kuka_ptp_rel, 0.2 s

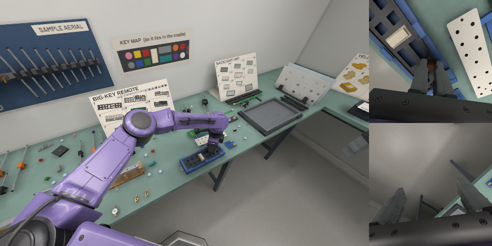R joints 150 73 45 94 -28 -128 62, 461 -450 1164, 0 0 -100, 0 100 0, 94. L joints 93 0 63 58 -49 -81 -15, 569 -18 891, 0 0 -100, 100 -5 0, 15. Torso joints 797. Base. Head 14 46. Camera 128 20 1514, 68 17 -72, 25 -97 0

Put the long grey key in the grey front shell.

R: PTP_REL {A1 0.06, A2 0.05, A3 -0.01, A4 0.06, A5 0.01, A6 -0.05, A7 0.06}
L: PTP_REL {A1 1.87, A2 0.67, A3 0.28, A4 1.50, A5 1.28, A6 -1.11, A7 0.78}
